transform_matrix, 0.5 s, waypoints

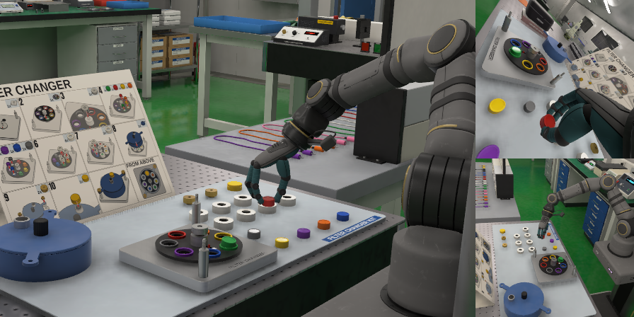R 485 -175 80, 0 -1 -100, 71 71 -1, 19, tips 13 22 104, 20 53 105, 6 53 105. Base. Camera -357 995 537, 60 -76 -26, -78 -63 4
matrix: -0.705 0.709 0.001 0.485 0.709 0.705 -0.008 -0.175 -0.006 -0.005 -1.000 0.080; gripper: 0.019; thumb: 0.013 0.022 0.104; index: 0.020 0.053 0.105; middle: 0.006 0.053 0.105
base: 0.000 0.000 0.000

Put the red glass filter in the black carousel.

matrix: -0.556 0.831 0.005 0.510 0.831 0.556 -0.006 -0.060 -0.007 0.001 -1.000 0.121; gripper: 0.004; thumb: 0.013 0.031 0.102; index: 0.020 0.048 0.104; middle: 0.005 0.050 0.103
